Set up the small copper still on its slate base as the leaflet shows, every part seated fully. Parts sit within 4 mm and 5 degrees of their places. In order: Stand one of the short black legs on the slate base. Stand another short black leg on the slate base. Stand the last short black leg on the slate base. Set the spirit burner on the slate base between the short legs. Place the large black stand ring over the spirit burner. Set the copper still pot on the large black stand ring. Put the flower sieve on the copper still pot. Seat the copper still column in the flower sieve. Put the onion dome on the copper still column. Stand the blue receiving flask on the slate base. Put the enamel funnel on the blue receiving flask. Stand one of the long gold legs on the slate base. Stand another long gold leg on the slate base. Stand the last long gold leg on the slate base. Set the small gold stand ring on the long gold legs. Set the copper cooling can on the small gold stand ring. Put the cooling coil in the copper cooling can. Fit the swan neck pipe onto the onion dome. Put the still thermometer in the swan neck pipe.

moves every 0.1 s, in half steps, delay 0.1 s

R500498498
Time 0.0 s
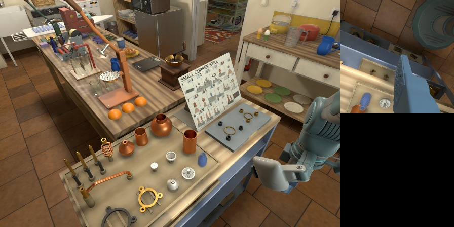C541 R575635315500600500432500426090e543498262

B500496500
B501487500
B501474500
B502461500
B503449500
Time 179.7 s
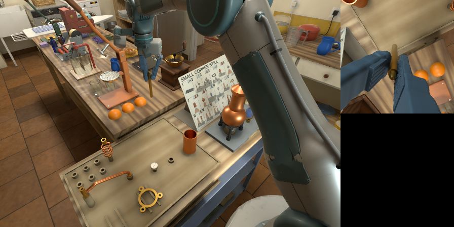C541 R480605420500600499401500511011e526520338

R611484536502512498500
R612486534502512498500
R612488530500512500500
R614490527500512500500
R616494525500512498500
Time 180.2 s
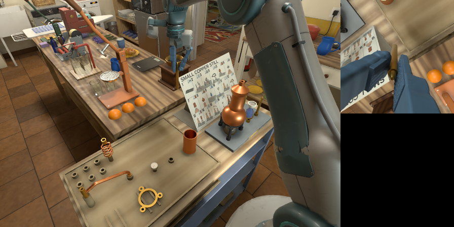C541 R512602430500600499403500523011e539518341

R615496523500512498500
R615500519500512498500
R617504517502512498500
R616506513502512498500
R616508511500512500500
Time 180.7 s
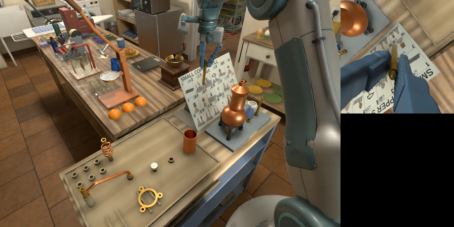C541 R539603435501600499405501532011e551518344

R616514509500512500500
R616520507500512498500
R615524503502510498500
R613530501502510498500
R611538500500510500500
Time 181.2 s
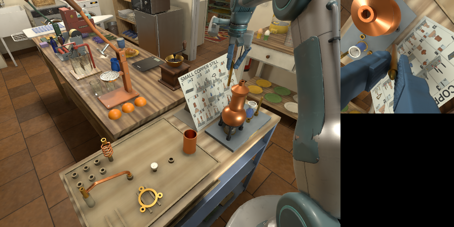C541 R571609438500600499409501542011e564520346

R604548498500510500500
R598558497500510498500
R588570494502508498500
R572584494502506498500
R555598492500506498500
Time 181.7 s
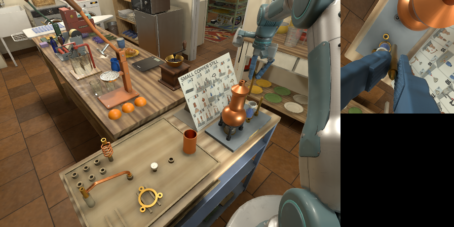C541 R593624438500600499412501548011e576528351

R532606494500504498500
R514608496
R502598496
R500582496502500500500
R500558496
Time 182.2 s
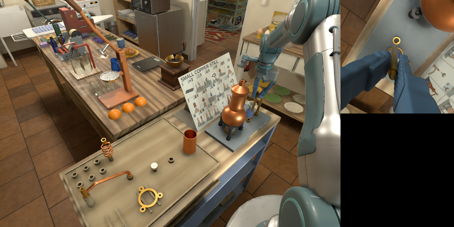C541 R599651438501600498414502550011e579539359

R500538496
R500516496
R500504496
hold
hold
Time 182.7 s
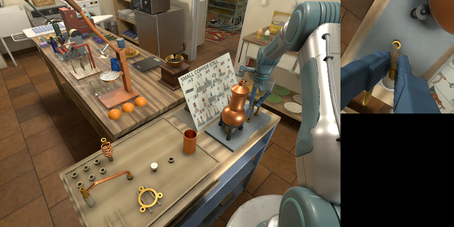C541 R599658437501600499414501550011e580542360

hold
hold
R497494494
R495494494
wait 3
R502502498
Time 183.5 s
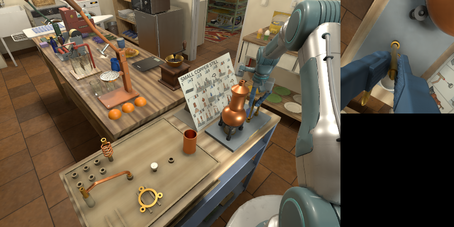C541 R599658437501600499414501550011e579541360

R502508498
R500512498
R500512498
R500514498
R502516496
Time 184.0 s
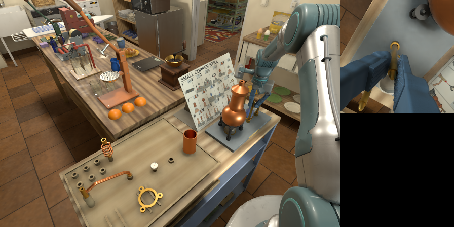C541 R599662437501600499414501550011e580543361

R502514496
R500512496
hold
hold
R500502496500500500515
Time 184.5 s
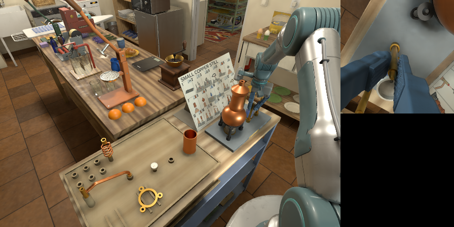C541 R599664437501600499414501550011e580545362

hold
hold
hold
R500494498
R498492498
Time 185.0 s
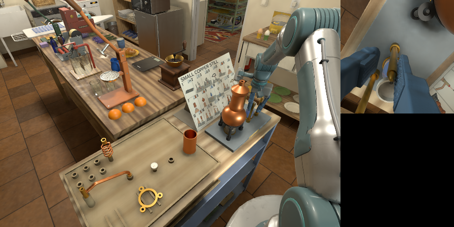C541 R599665437501600499414501550026e580545362

R496488500
R498472498
R500450498
R500422496
R500402496
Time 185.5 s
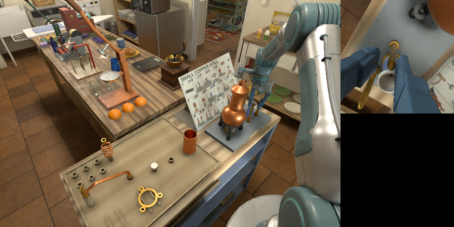C541 R598656438501600499414501550026e579540359

R499392488500498500500
R497396476
R492416445500492502500
R486438415500486502500
R478460394500482502500
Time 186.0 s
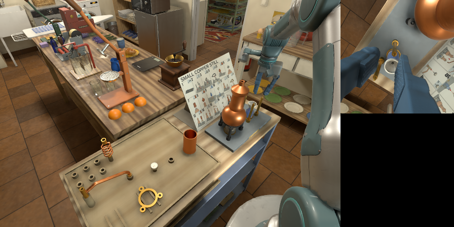C541 R597634428500600500411500546026e577522347

R471476387500482502540
R463492387498480502540
R455500388498480502540
R448506393498478504540
R442510396498478504540
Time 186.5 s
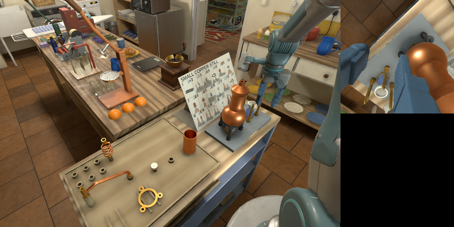C541 R587631401498600501404498529064e572506328

R435516403498478504524
R427520408500478502500
R420522414500476502500
R416524419498476504500
R413526425498478504500
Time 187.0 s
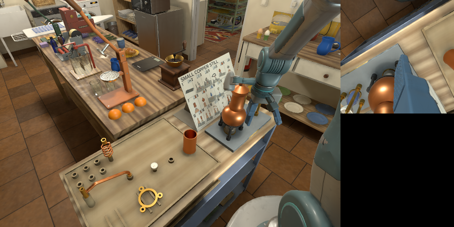C541 R568637378496600501400496509088e564499317

R410528430498478504500
R404528434498476504500
R402530439498476504500
R401532445498478504500
R400534449499478506500
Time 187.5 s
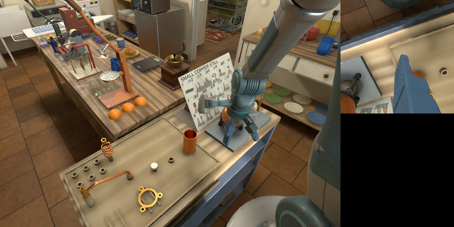C541 R543645362494600499401494488088e554499316

R396534451499478506500
R396534453500478504500
R394534456500480504500
R395534458499480506500
R395536460499478506500
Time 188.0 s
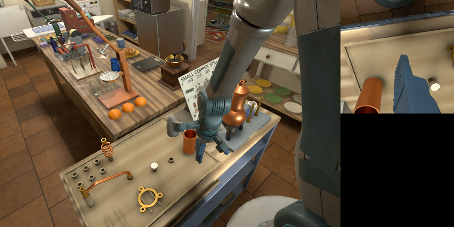C541 R517655351492600497405492470088e538503319

R395536460498478504500
R395538460498480504500
R395538460499480506500
R395538460499478506500
R397538459498478504500
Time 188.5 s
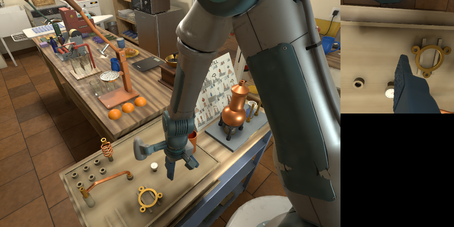C541 R491665341491599495413490452088e518511320

R397540459498480504500
R401542459496480504500
R413538462496482504500
R430532466498484504500
R449524476498490504500
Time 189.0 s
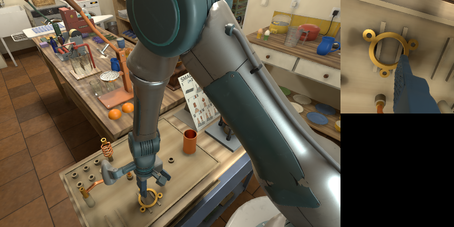C541 R468675331491599491422488438088e500521317

R466518484498494504500
R483510494
hold
hold
hold
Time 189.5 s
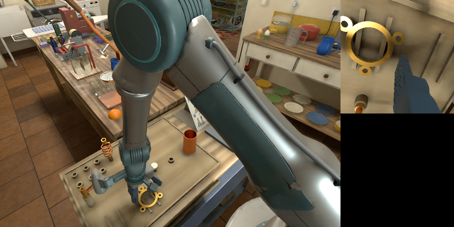C541 R464678329490599491424486436088e496524317

hold
R502498498
R502506498
R504518500
R504530502
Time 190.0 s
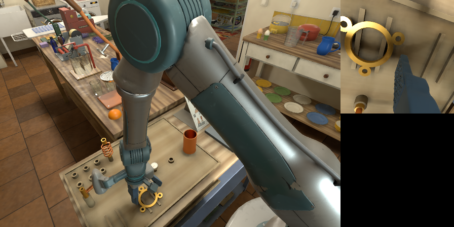C541 R464680329490599491424486436088e495526317

R504538500
R502536498
R502528498
R504516500
R506506501
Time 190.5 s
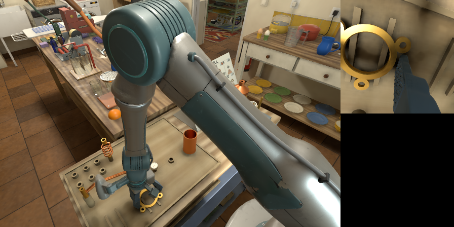C541 R464688329490599490424486436088e491532320

R506500503
R504498502
hold
R502498498500500500460
R502498498500500500460
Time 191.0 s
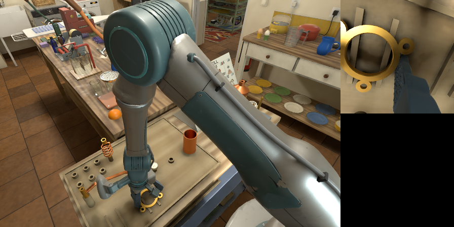C541 R464688330490599490424486437088e491532321

R502498498500500500460
hold
R502498498500500500460
R502498500500500502490
R502496500500500502490
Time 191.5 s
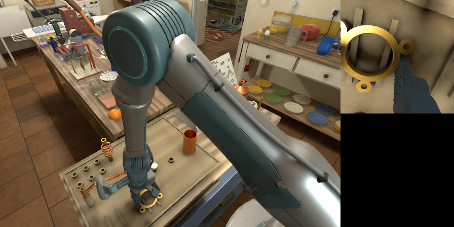C541 R464688329490599491424486436073e491532321

R502490500500500500490
R502480500
R504468500
R504462500
R504464498
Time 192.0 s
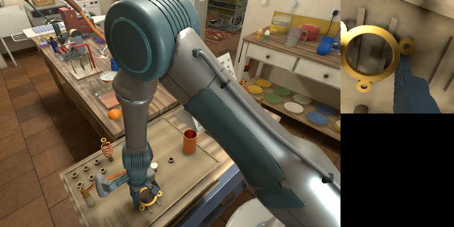C541 R464683330490599491424486436073e494528319

R502472498
R502484498
hold
hold
hold
hold
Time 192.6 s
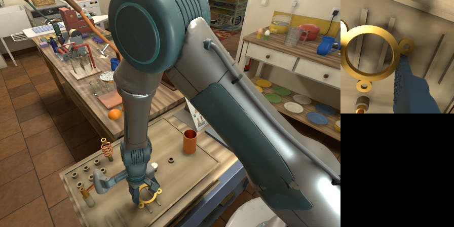C541 R464679330490599491424486436073e496525318

R504498500
R504498502
hold
R504498500
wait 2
R513484505500504500500
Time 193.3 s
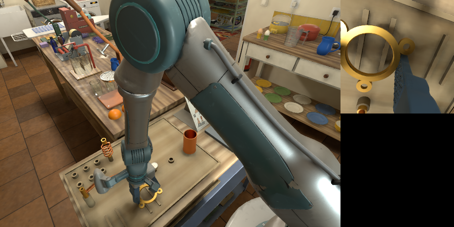C541 R465680330490599491424486436073e496525318

R528468513500508500500
R553454526500516500500
R576448534500524500500
R591448538500530500500
R599452539502532500500
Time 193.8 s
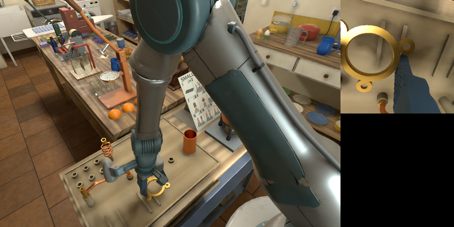C541 R476670336488599492416486447073e510515319

R603456537502532498500
R605460534500532498500
R606462532500532498500
R606464532500532498500
R608464532500532496500
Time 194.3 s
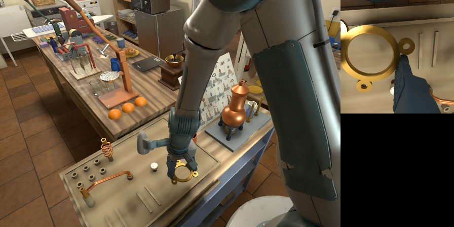C541 R504659346485599496404485476073e531505320

R608466530500532496500
R608466530502532498500
R606468532502532498500
R606468532500532496500
R607470534500532496500
